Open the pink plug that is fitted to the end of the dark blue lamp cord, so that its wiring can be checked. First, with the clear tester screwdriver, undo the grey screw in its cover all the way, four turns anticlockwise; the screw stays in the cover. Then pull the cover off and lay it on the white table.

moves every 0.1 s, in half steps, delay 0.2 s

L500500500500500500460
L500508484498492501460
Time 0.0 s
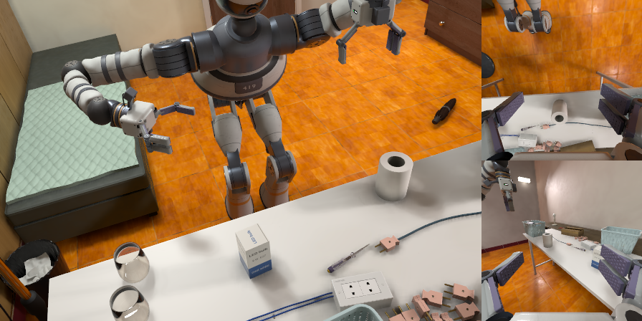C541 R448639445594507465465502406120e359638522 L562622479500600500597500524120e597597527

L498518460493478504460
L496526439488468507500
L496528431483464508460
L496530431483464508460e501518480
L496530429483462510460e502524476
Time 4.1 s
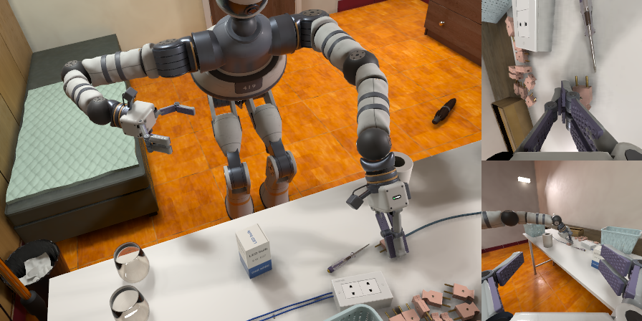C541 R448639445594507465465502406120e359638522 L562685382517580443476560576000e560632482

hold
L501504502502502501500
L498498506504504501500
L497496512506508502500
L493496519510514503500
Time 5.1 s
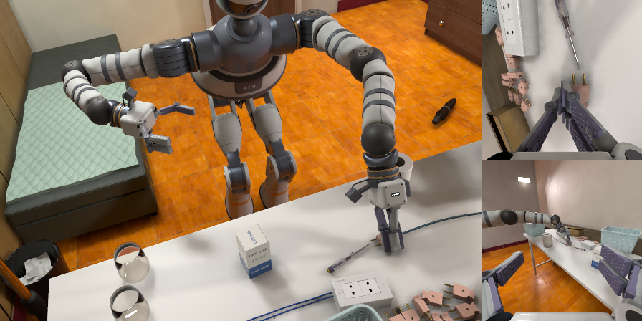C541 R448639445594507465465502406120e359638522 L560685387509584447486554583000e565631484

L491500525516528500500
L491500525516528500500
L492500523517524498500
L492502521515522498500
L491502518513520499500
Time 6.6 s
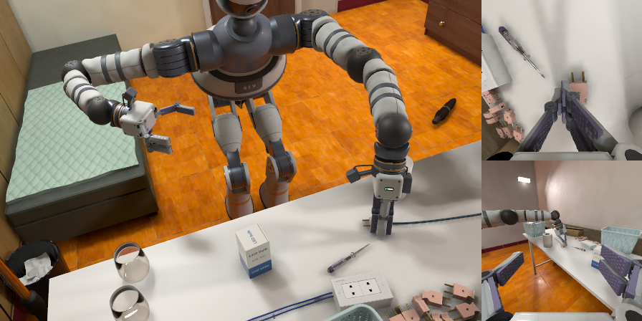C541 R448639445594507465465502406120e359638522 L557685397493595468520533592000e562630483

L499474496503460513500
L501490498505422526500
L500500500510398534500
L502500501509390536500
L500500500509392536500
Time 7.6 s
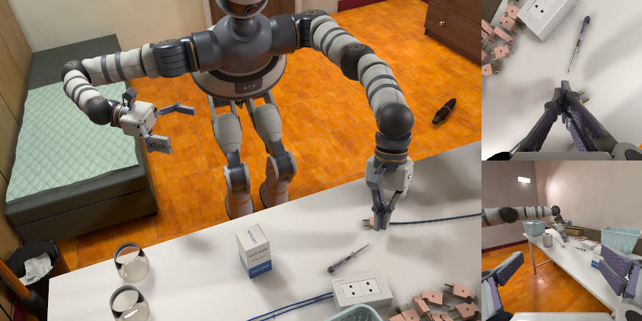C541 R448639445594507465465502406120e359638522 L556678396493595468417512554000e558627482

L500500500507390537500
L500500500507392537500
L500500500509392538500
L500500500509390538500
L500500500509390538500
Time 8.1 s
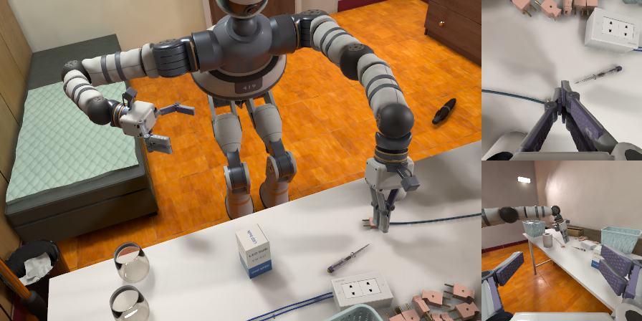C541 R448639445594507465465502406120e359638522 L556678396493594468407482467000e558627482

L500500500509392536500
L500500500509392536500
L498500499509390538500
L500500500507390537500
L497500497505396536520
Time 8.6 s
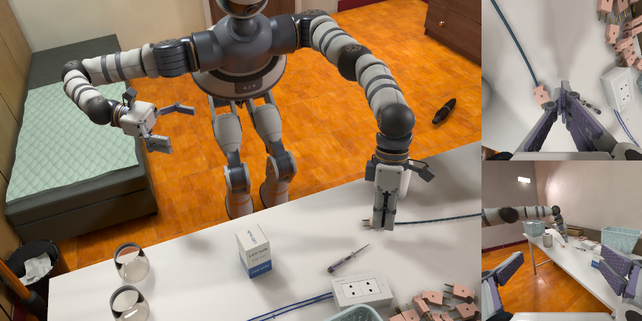C541 R448639445594507465465502406120e359638522 L556678396493595469475468409000e556627481

L476498487496432532500
L452496477481472526500
L439496471472498519500
L441496472473504517500e539500517
L458496480480504513500e521500506
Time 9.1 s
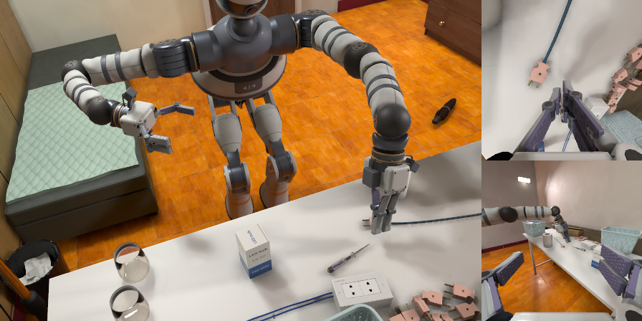C541 R448639445594507465465502406120e359638522 L552678394489592462545470416013e561627483

L476498489487502509500e515496506
L491498495e508502502
Le502500501
hold
hold
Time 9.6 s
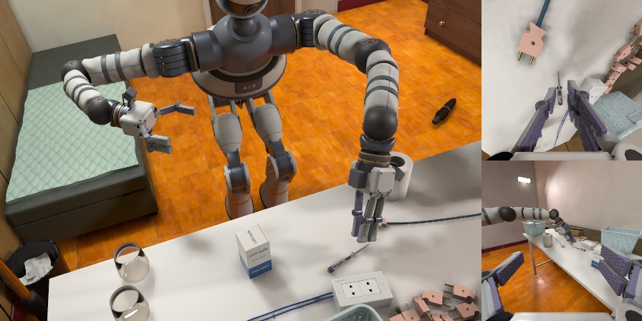C541 R448639445594507465465502406120e359638522 L544677389481584449547463420020e567626485

hold
L497516495500500500493
L494530490
L492536490500498500500
L496528491
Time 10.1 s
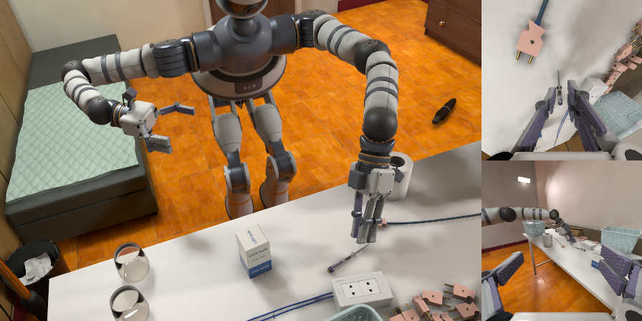C541 R448639445594507465465502406120e359638522 L543678389480584449547463420020e567627485

L498522493
L499518496
L499510498
hold
hold
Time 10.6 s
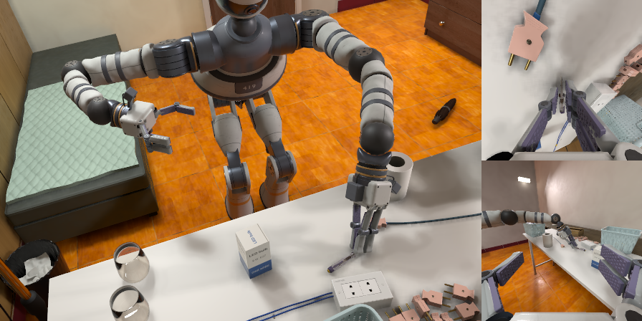C541 R448639445594507465465502406120e359638522 L542684387481584449548463421013e563631483

L498506499500500500487
hold
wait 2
L501504498
hold
hold
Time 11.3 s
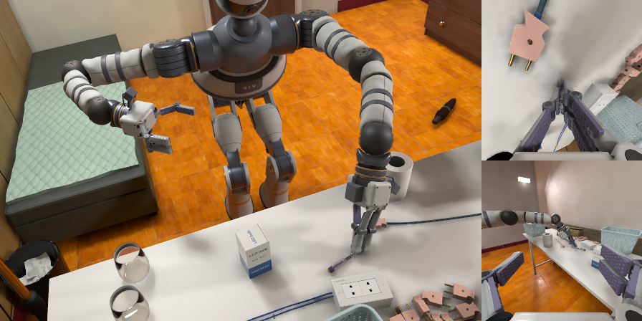C541 R448639445594507465465502406120e359639522 L542685387481584449548463421003e563631483

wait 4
Re498486499
Re499476502 Le499498498
Re499472502
Re499474502
R502500499501500498460e501474498 L500498500
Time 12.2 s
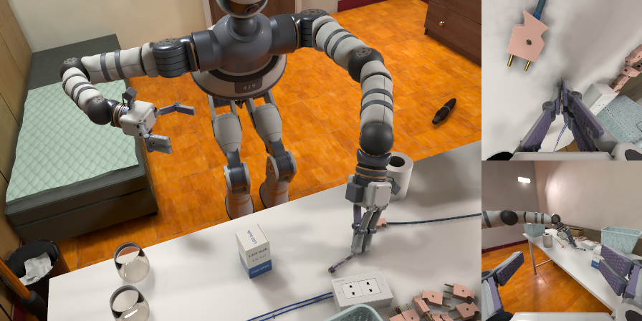C541 R448639445594507465465502406120e359636522 L542685387481584449548463421003e563631483

R527504493510504492460 L500482500
R558508485521508485460 L500464500501496502500
R580510478529512479500 L500464500509466521500
R580512478529512479460 L499480502516434542500
R563510482523510483460 L498490508514440541500
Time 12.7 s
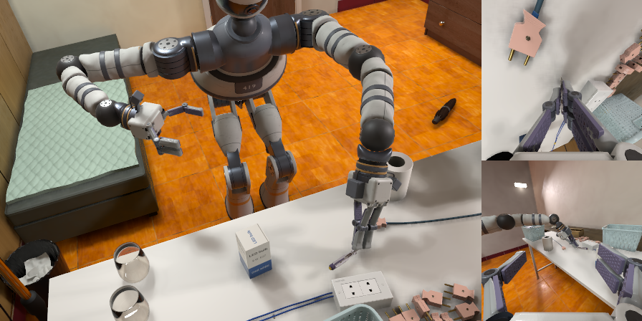C541 R455639443593504463463512408105e359632518 L542680387481584449550463422003e563629483

R544508489515508490460 L498486516507472527500
R531504492511506490460 L498480522504496516500
R527504493510504492460 L498480524503504511500
R527504493510504492465 L498480524501506511500
R528506495510504494500 L497478526501506511500
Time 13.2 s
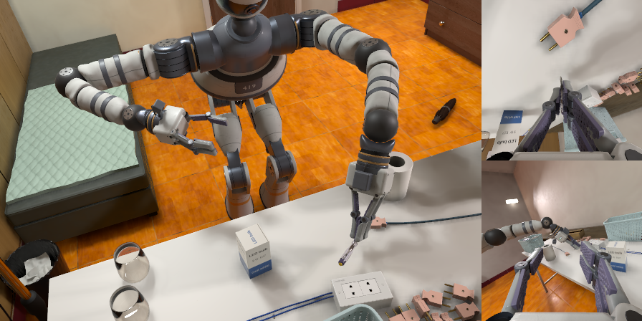C541 R467641439590499457460531414053e362635505 L542677390476583450578485439003e567626485

R533504494512504493500 L497476528501506513500
R536506491513506491500 L496474532502506515500
R540506488515506490500 L495470536502506517500
R539508486515508490500 L496468538502506517500
R548508484518510486500e537476433 L492460545501508521500
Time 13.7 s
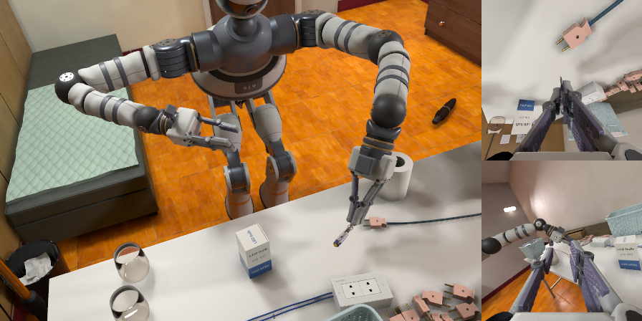C541 R475642437589497455460542418030e365635497 L541671397466580451576493436003e576624490

R563512480523512483500 L493450558501510527500
R577514477528512481500 L491440570503514534500
R583516477530512479500 L492436575503514534500
R583514477533514478500 L491438572503514534500e548516546
R583512477531514477500 L490442568502514532500
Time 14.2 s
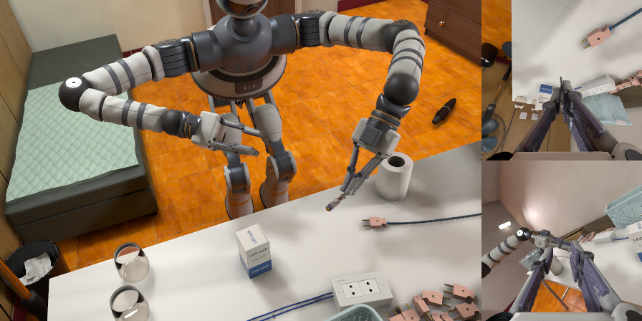C541 R490645433585495447461560431030e375630480 L539660410447572455571509430003e588623499

R583512477531514477500 L493458550501512525500
R583512477531512477500 L496474532502508515500
R580512478529512477500 L498490514502504507500
R574510480527512478500
R557508486521508485500
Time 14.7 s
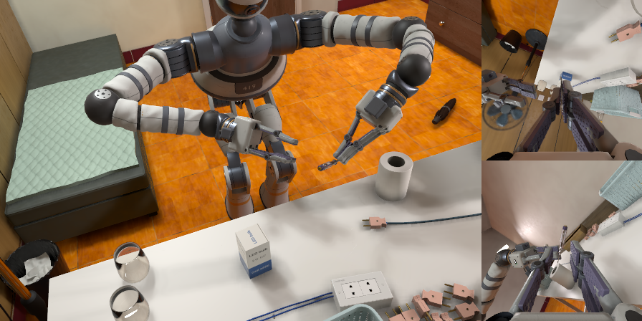C541 R509648427578495438468582452030e398629461 L538649422431561460563523425003e597625509

R535502493513504489500
R514500495
R503498497503502497500
hold
hold
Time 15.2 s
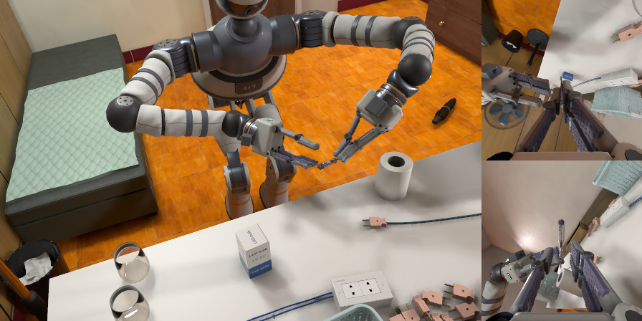C541 R519649425574495433474590464030e412632455 L538649422430560461562523425003e597625509

hold
R513498489500500500496
R527496476
R534496468
R531496469
R525496476
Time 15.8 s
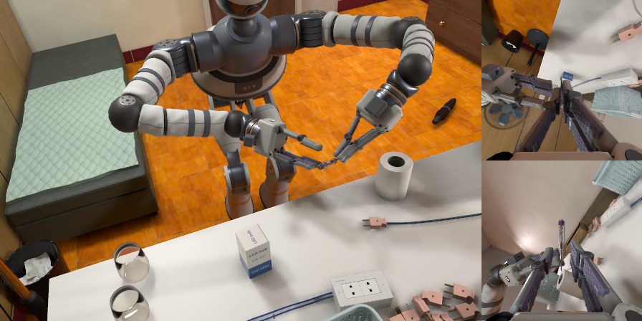C541 R522649423574495433474590465030e415632455 L538649422431560461562523425003e597625509

R520498480
R511500489
hold
R500500500
R500500500500500500474
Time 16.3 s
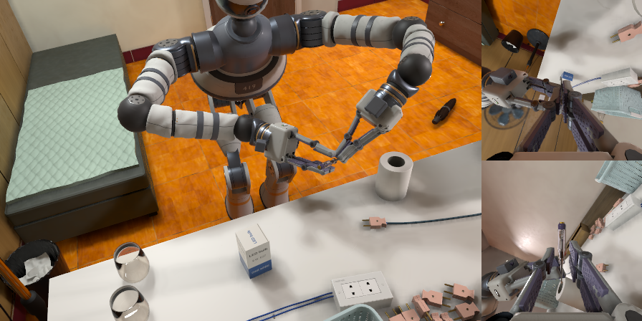C541 R527648417574495433474590465026e420632454 L538649422431560461562523425003e597625509

hold
R500500500
hold
hold
hold
hold
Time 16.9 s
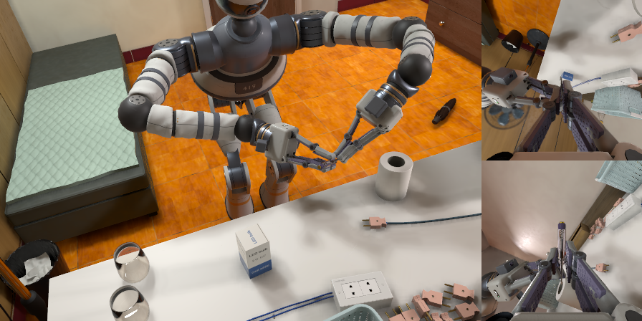C541 R528648417574495433474590465012e420632454 L538649422430560461562523425003e597625509

hold
hold
hold
L500500500500498500512
hold
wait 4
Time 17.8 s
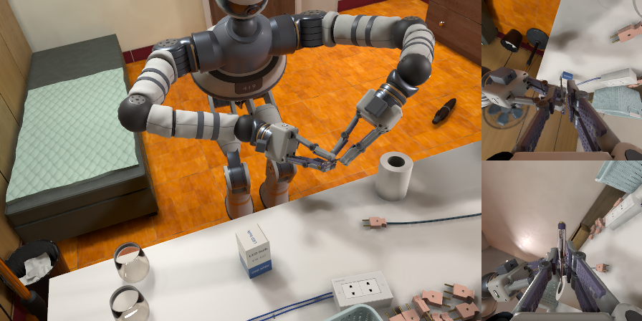C541 R527648417574495433474590465012e420632454 L538649422431560460563523426018e597625509

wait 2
L509492505
L525478515
L534466520499504498512
L531466517494510492500
R500500500489502510500 L516470509490518485500
R500500500473502524500e508484500 L507472504487526480500
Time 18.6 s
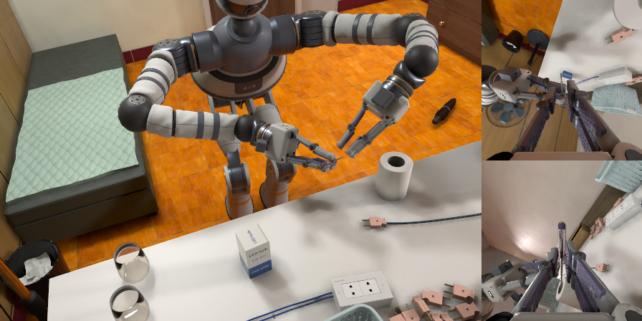C541 R527648417574495433474590465012e420632454 L542645425431561461562522425018e599624511

R500500500459504539500 L501470502483530477500
R499500498453504543500 L502474501484530475500
R500500500451502545500 L500476500484528475500
R500500500451502545500 L500476500485526477500
R500500500451504545500 L498476499485526477500
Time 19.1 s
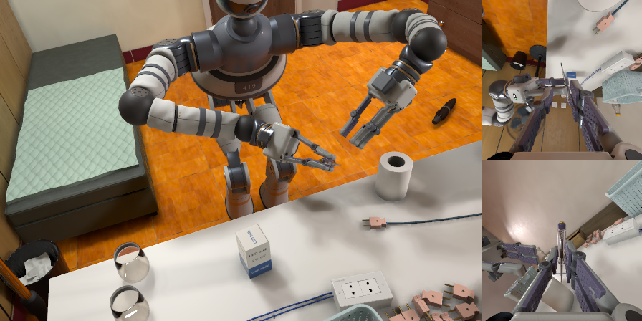C541 R527648417574495433454569444012e422627454 L544638426434568468546503411030e596619508

R500500500451504545500 L501476498485526477500
R500498500451504545500 L501476498483528477500
R500498500453504545500 L500476500483528477500
R500500500453504543500 L500476500484528475500
R501500498451504545500 L500476500486526475500
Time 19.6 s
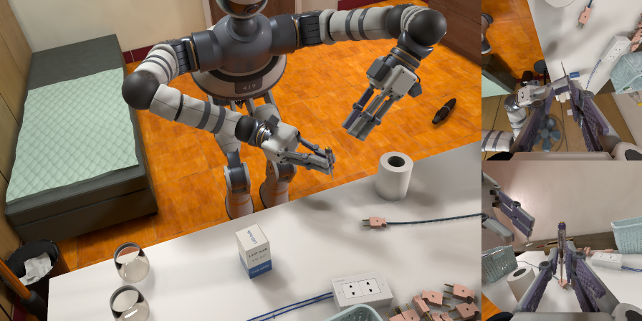C541 R527648417574495433435520427012e427617455 L544632426441576473524484404030e590614504

R501500498451504543500e526466511 L500482500476540475500
R500498500453504545500 L500490500458566472500
R500500500462502535500 L501498498442590470500
R500500500480502520500 L500500500436598468500
L493500496448580469500
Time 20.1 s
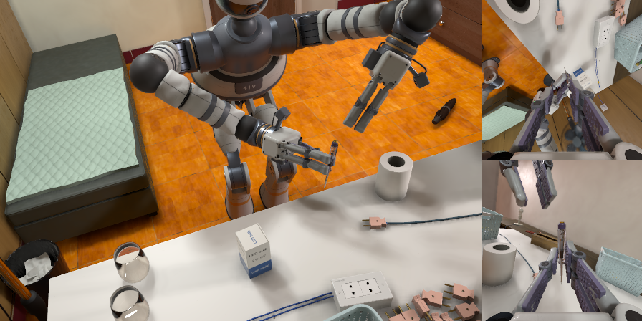C541 R527648417574495433435467431012e433608458 L544628426448582475482461410030e585609501

L481498495469540469500
R500500500500500500500 L472498490487506470500
L468496489496492470500
L470498490497488472500
L469498492497488474500
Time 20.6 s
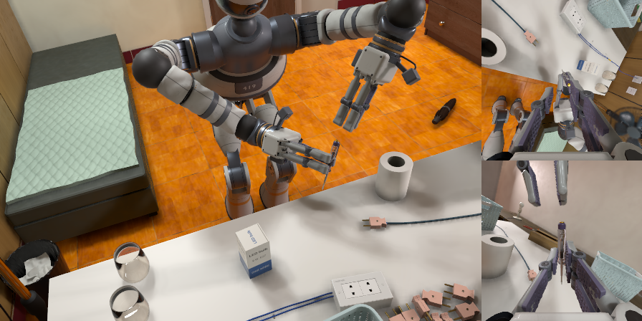C541 R528648417574495433437460434012e435605459 L540628424458586471438450440030e583609500

L477498494497490479500
L485498496
L492498498500498494500
L498500499
hold
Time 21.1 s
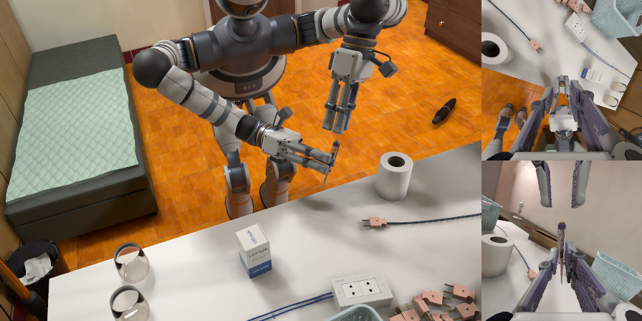C541 R527648417574495433437460434012e435606459 L535628423476591467434460436030e576603497

hold
L501516490505500505496
L499534481508500508500
R500500500 L494548476
L491548481503502503500
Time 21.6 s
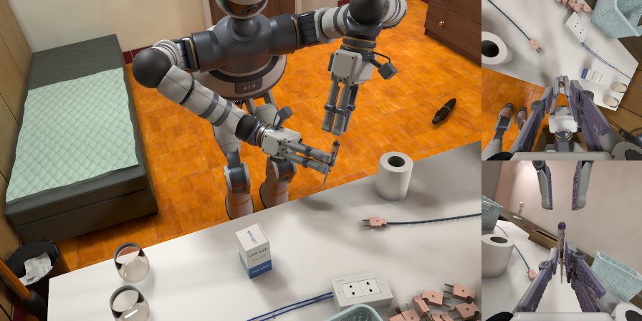C541 R527648417574495433437460434012e435605459 L535629422475592469435460435030e575603497

L489538487
L492528492500500500500
L495514495
hold
hold
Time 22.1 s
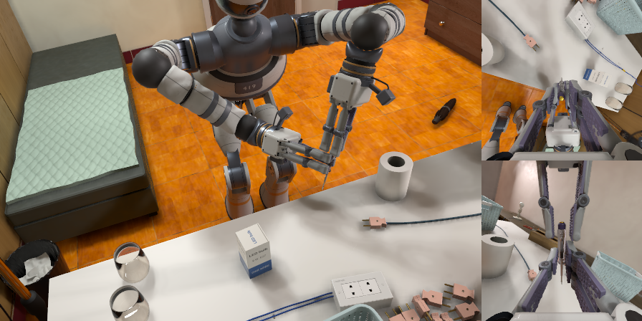C541 R527648417574495433437460434012e435605459 L533638418473592471435460435026e573608493

L502500501500500500474
hold
hold
hold
hold
L498500499
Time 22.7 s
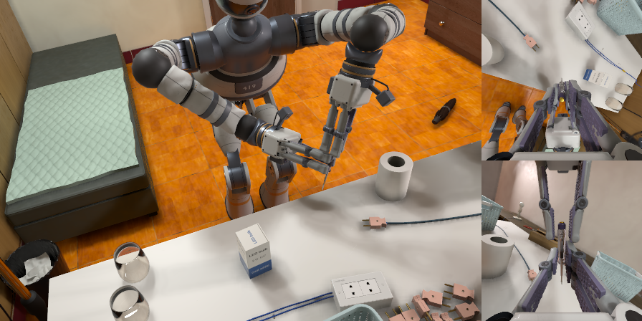C541 R527648417574495433437460434012e435605459 L533639418473592471435460435017e574608493

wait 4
R502500501500498500522
hold
hold
hold
R500500500
hold
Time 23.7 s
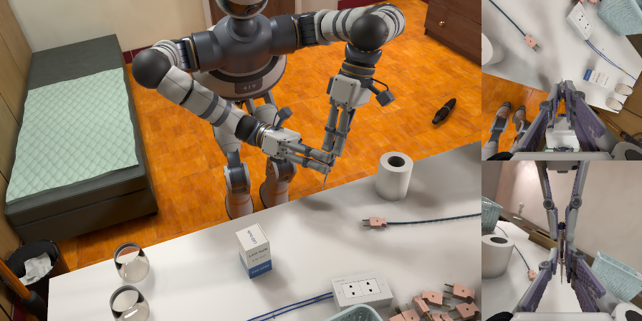C541 R527648417574495433437460433014e435606459 L533639418473592471436460435010e574608493

R492502506 L512496501
R479506517 L534488505
R473514524501498502512 L545482508501504498500
R476522520507494506500 L542484511503508495500
R483528510512490509500 L535490516507516489500
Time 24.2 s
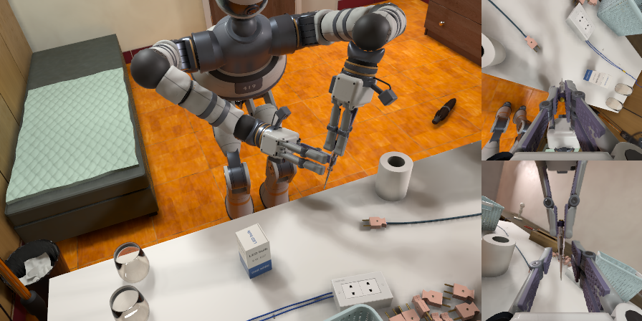C541 R526649418574495433437460433034e434605459 L535638418473592471436460435010e575608494

R489532501519484513500 L530496518510522484500
R495538495522480518500 L529498522512528480500
R500540492526478519500 L525502523512530478500
R505540489526478519500 L521502522512532478500
R512540487526478519500 L519502522512530478500
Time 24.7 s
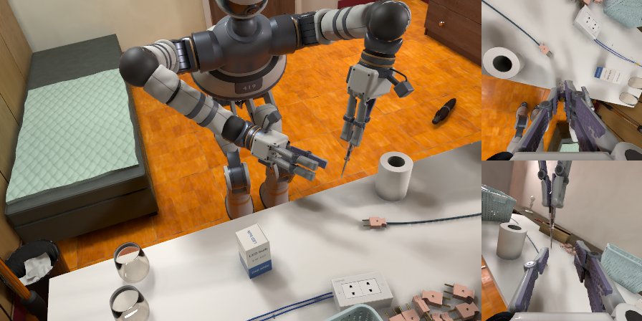C541 R522656420580509441447463423046e427604460 L544636422477595480424470443010e573606494

R521538483522478518500 L519502522512530480500
R530534481520480518500 L519502522512528480500
R541530478519484515500 L517502521513528481500
R553528473519484515500 L517502521513528481500
R565530468517484515500 L514502516509538484500
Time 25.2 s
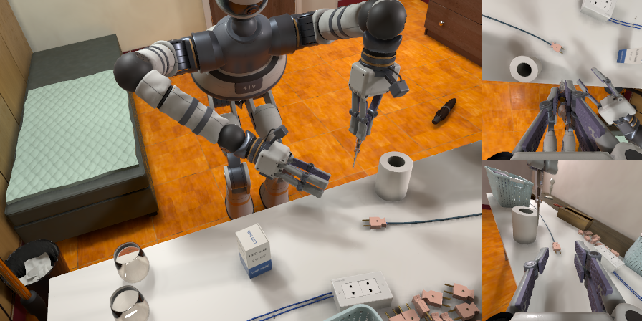C541 R526665417586531460467472410046e425608458 L549636427490599493408488462010e569604493

R570530463517484515500 L510502509505556491500
R570530463517486513500 L503500503501570496500
R565528466518486511500e583582498 L500500500500576500500
R552522475514488508500e583556506 L500500500500578500500
R535512487507492504500e560528508 L500500500500578500500
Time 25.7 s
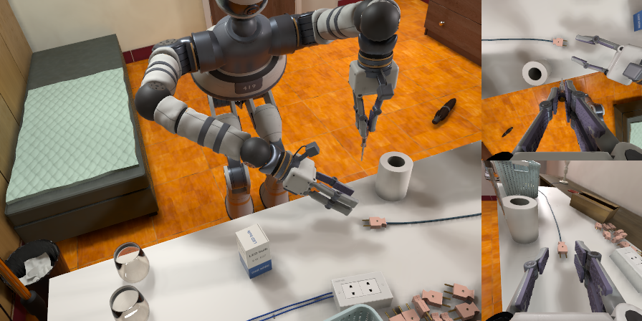C541 R540672409585547477483483403046e434627453 L552636430500600500400500499010e566603492

R518506495e528514505 L500502500500578500500
R509502498500500500500 L500500500500576500500
L500500500500562500500
L500500500500534500500
L500500500500512500500
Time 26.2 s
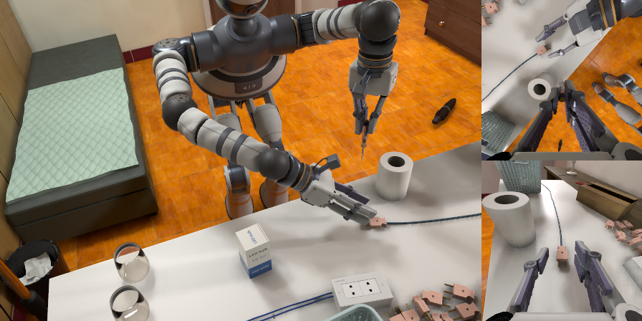C541 R548676405584553486489490401046e446635454 L552637430500600500420500559010e566604491

hold
hold
R509512496500500500492
R518526495
R522536494
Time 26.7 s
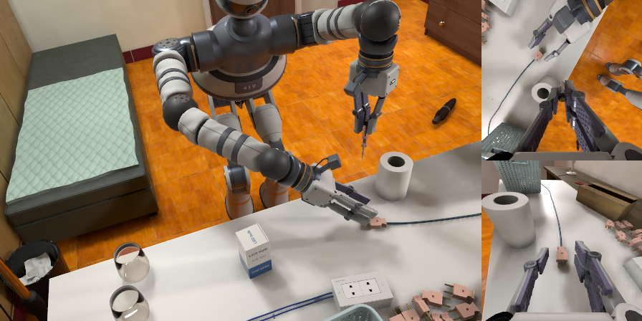C541 R548676405584552485489490401046e447635454 L552636430500600500430500571010e566604491

R520534495
R516528494
R513520497
R507512498
R502504499
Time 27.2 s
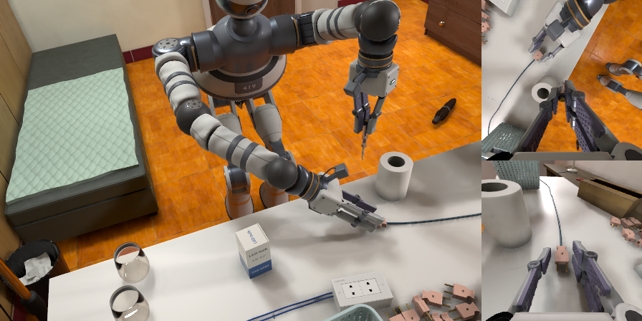C541 R552682404584553486490490401038e454641457 L552636430500600500430500571010e566604491

hold
R502504501500498500462
hold
hold
hold
